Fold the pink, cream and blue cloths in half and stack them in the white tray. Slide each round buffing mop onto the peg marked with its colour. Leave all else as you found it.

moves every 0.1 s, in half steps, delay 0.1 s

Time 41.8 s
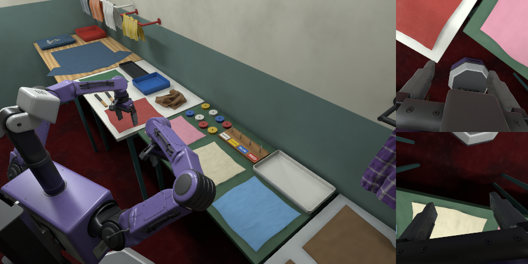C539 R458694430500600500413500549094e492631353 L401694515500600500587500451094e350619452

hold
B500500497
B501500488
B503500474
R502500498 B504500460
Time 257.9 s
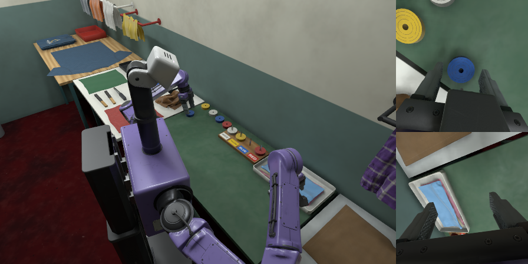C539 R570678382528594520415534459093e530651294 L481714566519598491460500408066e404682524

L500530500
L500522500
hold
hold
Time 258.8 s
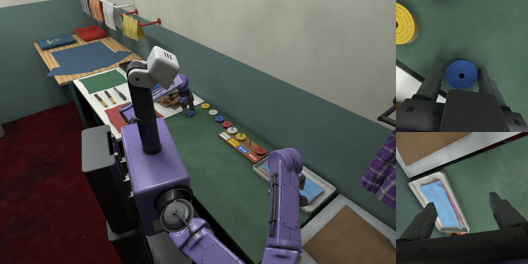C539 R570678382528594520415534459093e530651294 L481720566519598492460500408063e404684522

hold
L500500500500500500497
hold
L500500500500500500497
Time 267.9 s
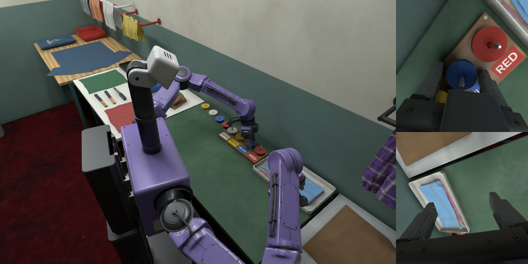C539 R570678382528594520415534459093e530651294 L560715488520598492460500408066e475637523

L500472500
L498458502
L497440506e482484504
L490428517
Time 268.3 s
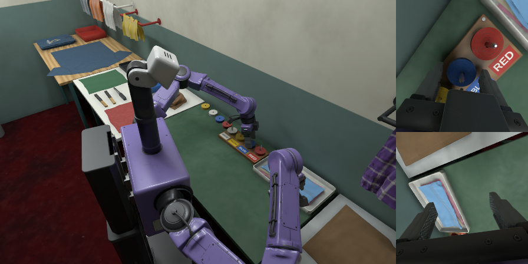C539 R570678382528594520415534459093e530651294 L560711488520598492460500408066e475635523

L478426539500504500500
L465432564500506500500
L453446586500512500500
L447462599500514500500e424518537
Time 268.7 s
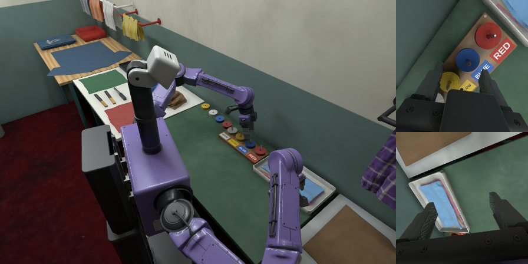C539 R570678381528594520415534459093e530650294 L558701492520598492459501409066e469633525

L442478605500516502500e424530537
L440492609500516502500
L440504609500516502500
L440514609500518502500
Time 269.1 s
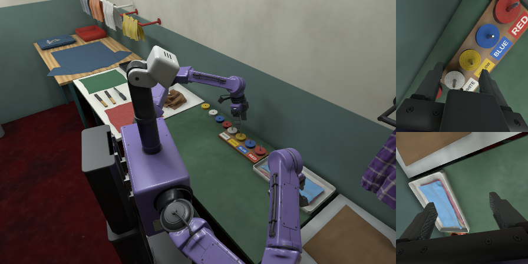C539 R570678382528594520415534459093e530651294 L548696510519598490451500413066e457636530

L444526605500518502500
L445538599500516502500
L452550588
L460560573500506500500
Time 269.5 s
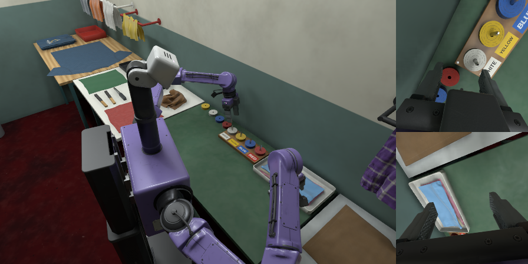C539 R570678382528594520415534459093e530651294 L541699524517598488444500417066e447642534

L470566556
L480568538
L488566521
L495560509
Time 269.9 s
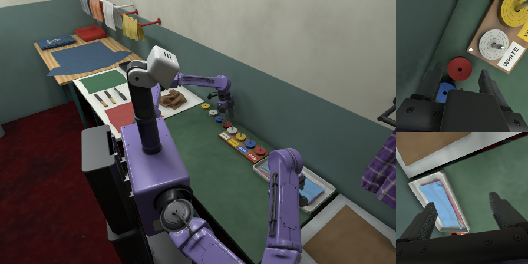C539 R570678382528594520415534459093e530651294 L535710534517598487442500419066e443646535

L496552502
L500540500500500500497e502514502
L500530500
L500520500500500500496
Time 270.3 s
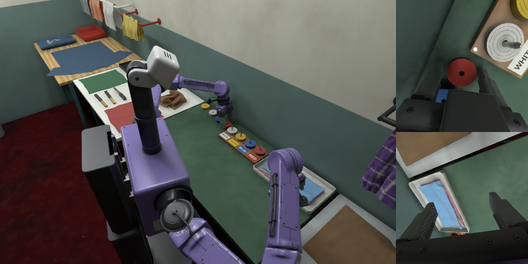C539 R570678382528594520415534459093e530651294 L535717535517598488442500419065e443648536

hold
L500506500500500500497
hold
L500500500500500500497
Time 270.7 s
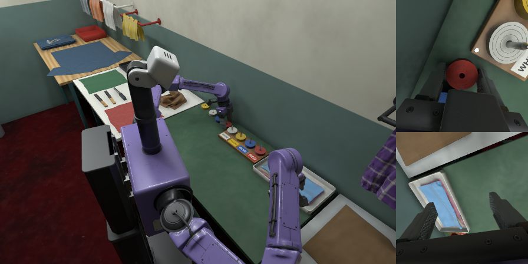C539 R570678382528594520415534459093e530651294 L535720535517598488442500419058e443650536

hold
L500500500500500500497
hold
hold
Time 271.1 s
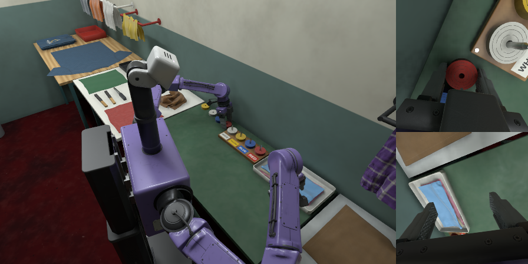C539 R570678382528594520415534459093e530651294 L535720535517598488442500419054e443650536

L500494500
L500488500
L500476500500500500496
L500464500500500500509
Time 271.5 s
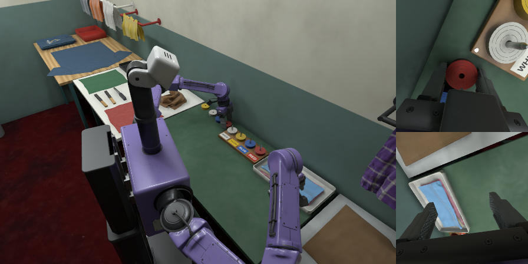C539 R570678382528594520415534459093e530651294 L535719535517598487442500419051e443650536

L500448500
L500448500
hold
hold
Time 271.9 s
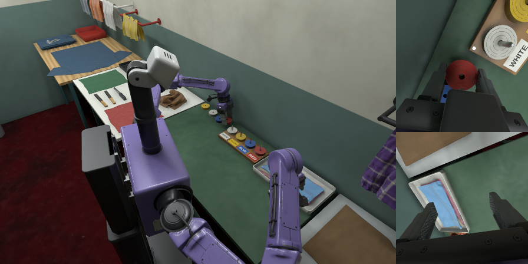C539 R570678382528594520415534459093e530651294 L535712535517598488442500419053e442648536

hold
hold
L500494500
L500488500
L500476500
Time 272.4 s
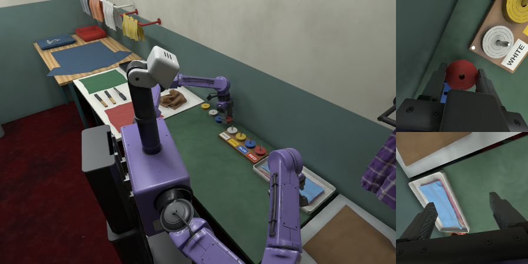C539 R570678382528594520415534459093e530651294 L535711535517598487442499419053e442647536

L500466498
L501452492
L506444479
L517444458
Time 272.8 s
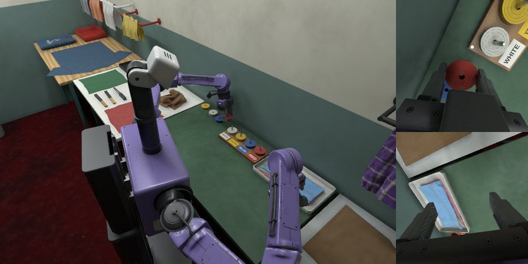C539 R570678382528594520415534459093e530651294 L535706535517598487442499419053e442646535

L529450436500496500500
L543462417500492500500
L553472403500488500500
L559480397500486500500e562462481
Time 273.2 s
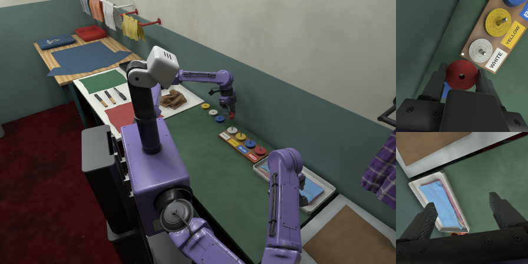C539 R570678382528594520415534459093e530651294 L538698527517598488443500418053e445642534

L562488392500484500500e570466478
L562494392500484500500
L564498392498482500500
L564502392498484500500
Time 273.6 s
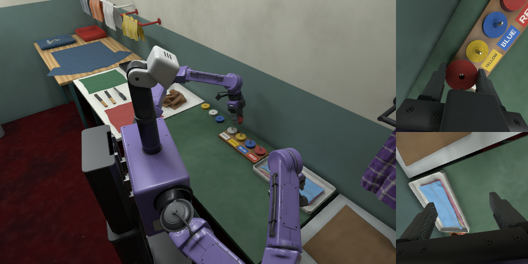C539 R570678382528594520415534459093e530651294 L547696511518598490449500414053e455636531

L564506392498484500500
L563508396500486498500e579478455
L559510401500490498500e577484453
L554512411500494498500e569492456
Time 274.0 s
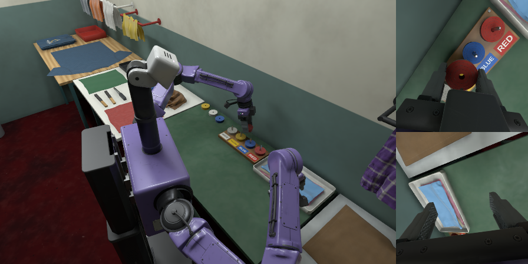C539 R570678382528594520415534459093e530650294 L557696495518598491457499410053e468631525

L549514418e565494456
L542514429e556498461
L535516440
L529516452
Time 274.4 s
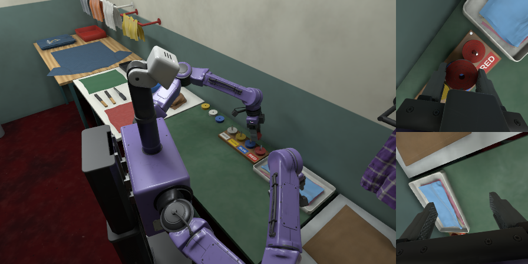C539 R570678382528594520415534459093e530651294 L565698482518598491459499409053e478630518

L524516461
L517514474
L510510483
L505506491
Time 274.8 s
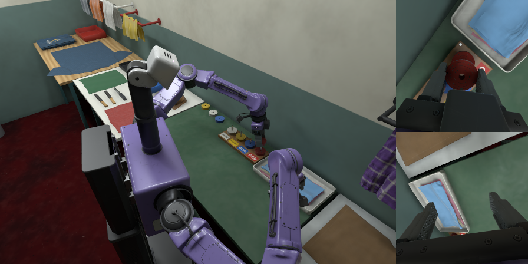C539 R570678382528594520415534459093e530651294 L569701476518598491459499409053e484630514

L502504496
hold
hold
L500500500
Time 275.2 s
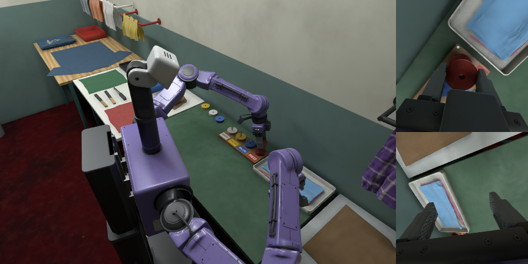C539 R570678382528594520415534459093e530651294 L570702474519598491459499409053e485630513

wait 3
L500502500
L500504500
L500506500
L498508500
L498512500
L498516500
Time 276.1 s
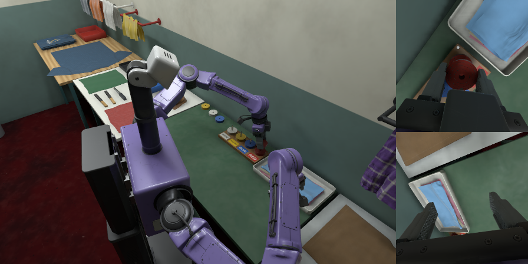C539 R570678382528594520415534459093e530651294 L570703474519598491459499409053e485631513

L500520500
L500524500
L500526500
L500528500
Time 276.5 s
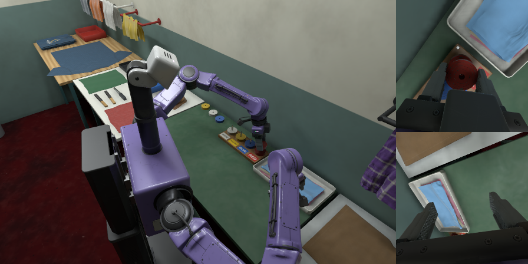C539 R570678382528594520415534459093e530651294 L570705474519598491459499409053e485631513

L500528500
L500524500
L500520500
Le500510504
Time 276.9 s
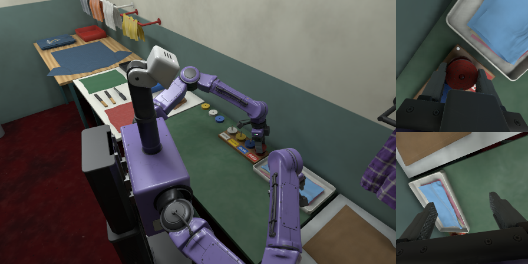C539 R570678382528594520415534459093e530651294 L570710474519598491459499409053e486633513

hold
hold
hold
hold
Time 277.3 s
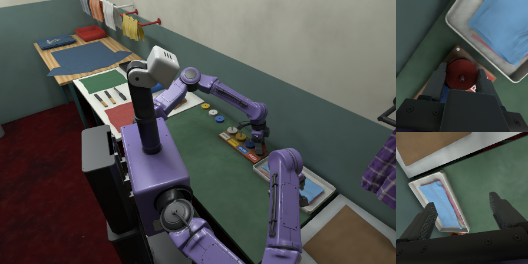C539 R570678382528594520415534459093e530651294 L570711474519598491459500409053e486634513

L498500500500500500513
hold
hold
L500500500
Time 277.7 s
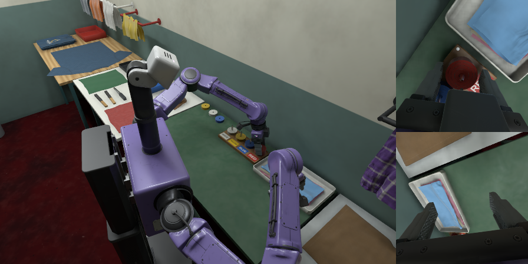C539 R570678382528594520415534459093e530651294 L570711474519598491459500409066e486634513

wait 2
L500494500
L500486500
L500472500
L498458502
L492448515
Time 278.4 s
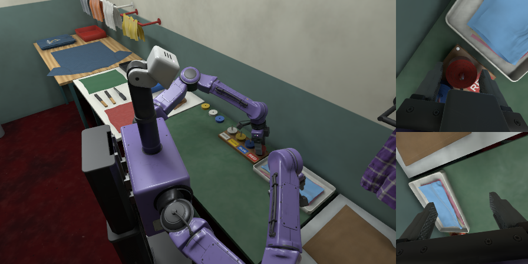C539 R570678382528594520415534459093e530651294 L570710474519598491459499409066e486633513

L480444533
L464448558e448488536
L453456578e433494548
L444466595500498500500e422504555
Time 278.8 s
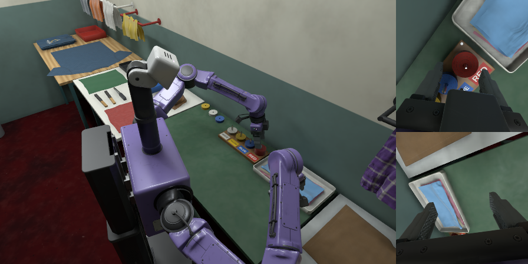C539 R570678381528594520415534459093e530651294 L568702478519598491459500409066e482630515

L439476602
L436482606
L436488608
L436492608500498502500
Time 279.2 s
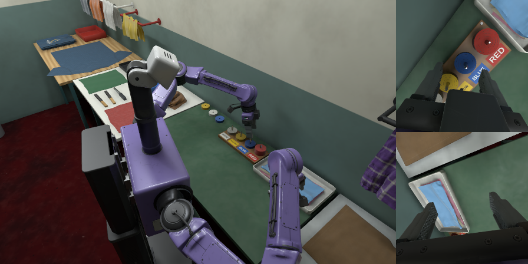C539 R570678382528594520415534459093e530651294 L559697493519598491460500408066e469631524

L436498608e418530540
L436502608e421534535
L436506608502498500500e421542533
L436508608502498500500
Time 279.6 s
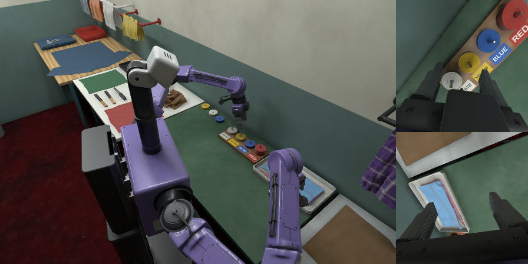C539 R570678382528594520415534459093e530651294 L549696509519598491461499408066e457635530

L436512606
L436516606500496502500
L436522606
L437530604
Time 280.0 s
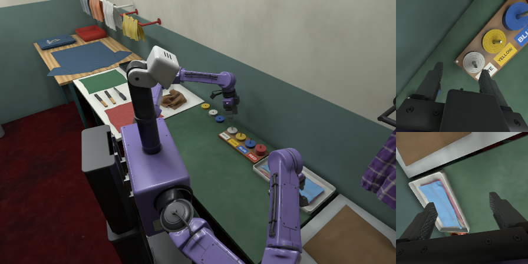C539 R570678382528594520415534459093e530651294 L539698525520598492462500408066e445641534

L441536597
L448542588
L454548578502500500500
L465556560
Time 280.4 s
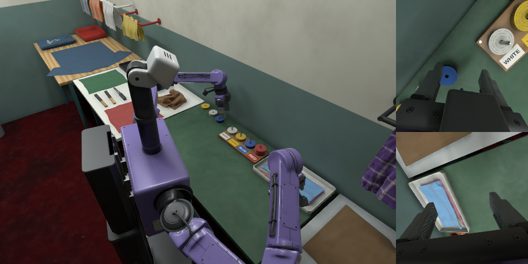C539 R570678382528594520415534459093e530651294 L530702541519598492463499407066e436647535

L473560543
L483560526
L491558513
L496550504
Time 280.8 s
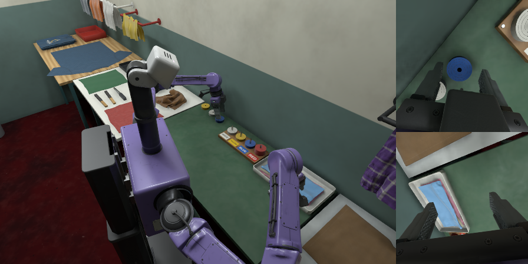C539 R570678382528594520415534459093e530651294 L526711549519598492462500407066e433651536

L498542502500500500497
L500530500500500500496
L500520500
L500512500500500500497
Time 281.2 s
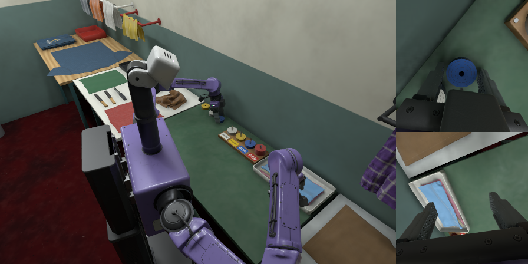C539 R570678382528594520415534459093e530651294 L525718549519598492463500407062e434652536

hold
hold
L500500500500500500497
hold
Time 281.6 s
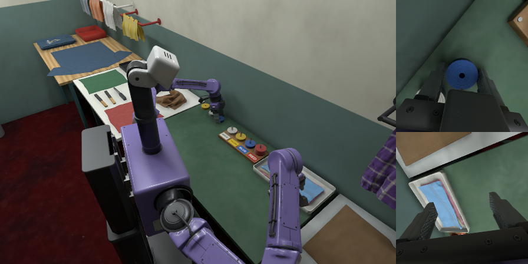C539 R570678382528594520415534459093e530651294 L525720549519598492463500407059e434652536

L500500498500500500497
hold
hold
hold
